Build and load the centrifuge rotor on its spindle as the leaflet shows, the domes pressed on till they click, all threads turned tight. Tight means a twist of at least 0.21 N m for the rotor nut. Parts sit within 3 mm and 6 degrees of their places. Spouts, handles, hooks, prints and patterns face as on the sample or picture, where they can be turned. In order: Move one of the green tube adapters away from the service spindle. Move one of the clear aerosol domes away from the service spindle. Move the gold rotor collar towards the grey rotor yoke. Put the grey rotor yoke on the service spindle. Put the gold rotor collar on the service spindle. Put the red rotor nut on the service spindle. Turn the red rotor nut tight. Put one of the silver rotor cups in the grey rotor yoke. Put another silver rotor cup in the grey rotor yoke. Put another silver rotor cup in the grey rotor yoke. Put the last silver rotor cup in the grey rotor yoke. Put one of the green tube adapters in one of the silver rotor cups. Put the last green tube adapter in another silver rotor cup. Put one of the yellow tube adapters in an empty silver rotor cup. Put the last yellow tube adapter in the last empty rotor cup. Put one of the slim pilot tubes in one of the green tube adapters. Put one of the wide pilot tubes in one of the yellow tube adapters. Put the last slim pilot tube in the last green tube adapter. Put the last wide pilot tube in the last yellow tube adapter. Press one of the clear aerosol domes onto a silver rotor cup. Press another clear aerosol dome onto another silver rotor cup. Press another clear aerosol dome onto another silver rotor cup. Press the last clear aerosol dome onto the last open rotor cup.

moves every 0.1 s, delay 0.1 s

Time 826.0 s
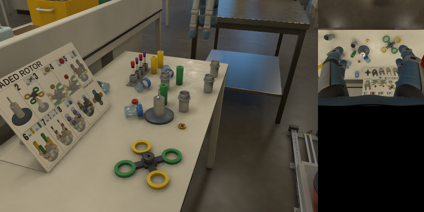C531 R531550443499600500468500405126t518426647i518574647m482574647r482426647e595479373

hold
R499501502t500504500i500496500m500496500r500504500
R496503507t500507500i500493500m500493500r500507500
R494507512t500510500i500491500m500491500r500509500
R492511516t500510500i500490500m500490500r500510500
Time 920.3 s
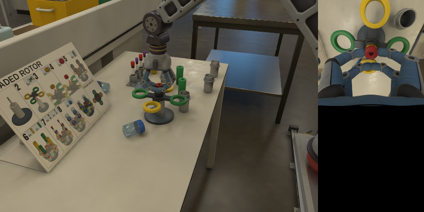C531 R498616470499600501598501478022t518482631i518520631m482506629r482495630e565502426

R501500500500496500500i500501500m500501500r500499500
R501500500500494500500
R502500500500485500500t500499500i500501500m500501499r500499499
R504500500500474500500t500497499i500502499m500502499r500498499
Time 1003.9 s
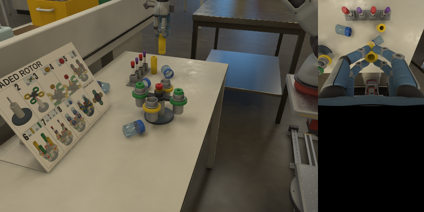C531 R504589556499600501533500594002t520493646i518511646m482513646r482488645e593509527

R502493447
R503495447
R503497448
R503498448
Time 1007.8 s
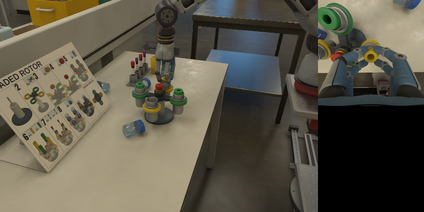C531 R506614493500600501532499595024t519479646i518519646m482520646r482481646e590509498

Rt499498500i500503500m500503500r500496500
Rt500501500r500501500
R500499500i500499500m500499500
R500492500r500501500
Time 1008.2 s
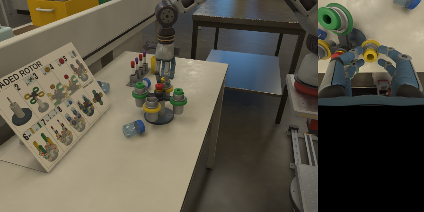C531 R506614493500600501532499595033t519476646i518525646m482525647r482476647e590508498

R500484502
R498483511
R496487522
R495491536
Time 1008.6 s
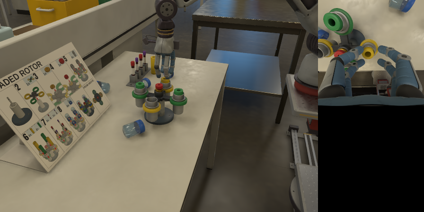C531 R505608498500600501532499595032t519476646i518524647m482524647r482476647e591507500

R493494545
R492498551
R492500551
R492502551
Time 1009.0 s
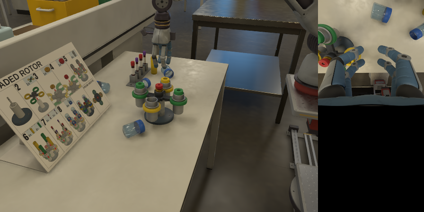C531 R502606519500600501532499595032t519476646i518524647m482524647r482476647e590509510

R491503551500500500500
R491504551
R492506551
R492506551500500501500
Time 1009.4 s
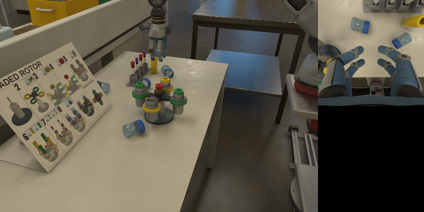C531 R499608541500600500532500595032t519476646i518524647m482524647r482476647e586515521

R492507551
R492508550
R492509550500500500500
R492511548
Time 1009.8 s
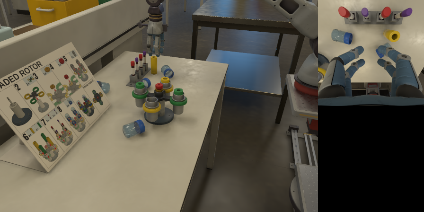C531 R496611563499600500532500595032t519476646i518524647m482524647r482476647e582524533

R493514544
R495515532500501500500
R497513519
R498507508
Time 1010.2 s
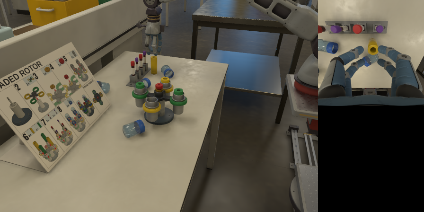C531 R494617578500600499533501594032t519476646i518524647m482524647r482476647e579535541

hold
hold
hold
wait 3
R501509500500499500500
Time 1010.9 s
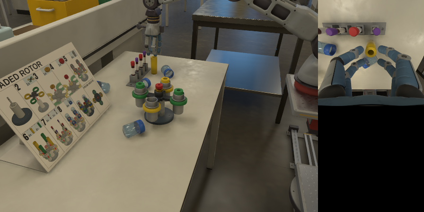C531 R494618578499600500533500594032t519476646i518524647m482524647r482476647e579536542

R501516499t500501500i500498500m500498500r500502500
R501516499t500505500i500495500m500495500r500505500
R500511500i500495500m500495500
R500507500t500505500i500495500m500495500r500505500
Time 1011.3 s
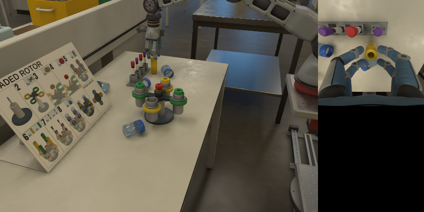C531 R494623578499600500532500595026t519479646i518521647m482521647r482479647e578537542

Rt500504500i500495500m500495500r500505500
Rt500504500i500495500m500495500r500505500
Rt500504500i500495500m500495500r500505500
Rt500504500i500495500m500495500r500505500
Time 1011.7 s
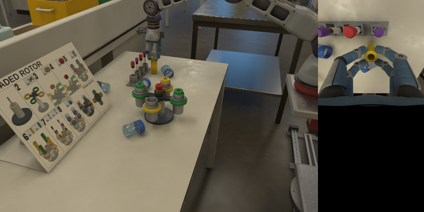C531 R494625578499600500532500595015t519484646i518516647m482516647r482484647e578537542

Rt500505500i500499500m500495500r500501500
Rt500503499i500494498m500495498r500505498
Rt500507496i500486494m500487494r500513494
Rt500512494i500479490m500481490r500520491
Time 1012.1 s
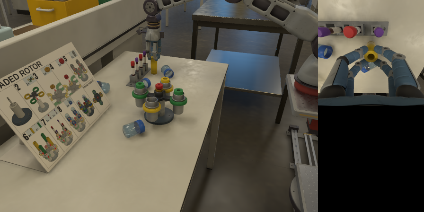C531 R494625578499600500532500595011t519486647i518514647m482513647r482486647e578537542

Rr500520491
R500498500
R500490500i500482492m500485494r500518492
R500479498
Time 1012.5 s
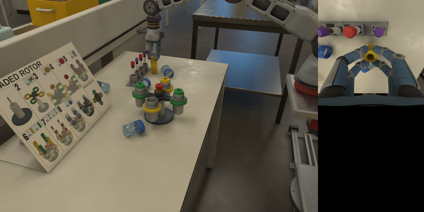C531 R494624578499600500532500595008t520488646i518512646m482510645r482488646e578537542

R501467488
R501460477
R501460466
R500466459
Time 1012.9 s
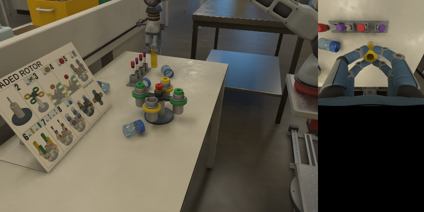C531 R494609571499600500532500595008t520488646i518512646m482510645r482488646e581527536

R500472453
R500476451
R501479450
R501482449
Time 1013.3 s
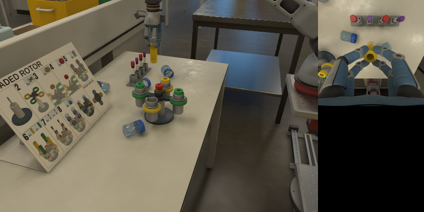C531 R494597551499600500532500595008t520488646i518512646m482510645r482488646e585518525

R500484448
R500485447
R501487447t498512495i501482492m501487494r501517492
R501488447
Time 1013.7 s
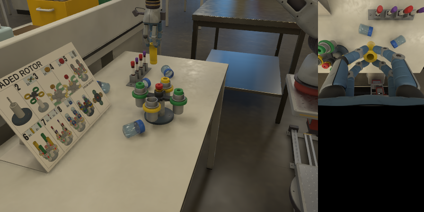C531 R493591528499600500532500595008t520488646i518512646m482510645r482488646e587512513

R501490447
R501491446
R500493446500500500500
R500494446
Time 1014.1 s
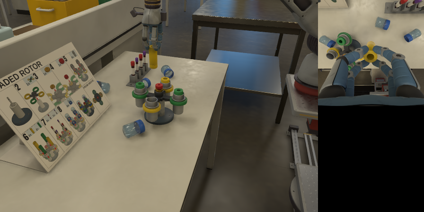C531 R493586504499600500532500595008t519488646i518512646m482510645r482488646e588511502

R500495446
R501496446
R501500446
R500501446i501482491m501487494r501517492
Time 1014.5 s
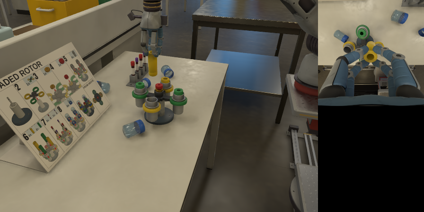C531 R493585481499600500532500595008t519488646i518512646m482510645r482488646e587513491

R500506448i501482491m501487494r501517492
R501509452i501482491m501487494r501517492
R500513466i501482491m501487494r501517492
R500514481i501482491m501487494r501517492
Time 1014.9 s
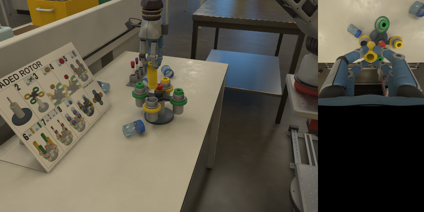C531 R493588459500600500532500595008t519488646i518512646m482510645r482488646e585518482

R500509493i501482491m501487494r501517492
Ri501482492m501487494r501517492
Ri501482492m501487494r501517492
R500499500i501482492m501487494r501517492
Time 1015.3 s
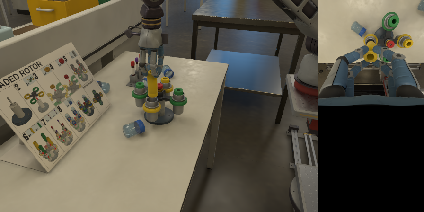C531 R493591456500600500532500595008t519488646i518512646m482510645r482488646e584518481

Rt498512494i501482491m501487494r501517492
Ri501482491m502487494r501517492
Ri502482491m502487494r502517492
Ri502482492m502487494r502517492
Ri502482492m502487494r502517492
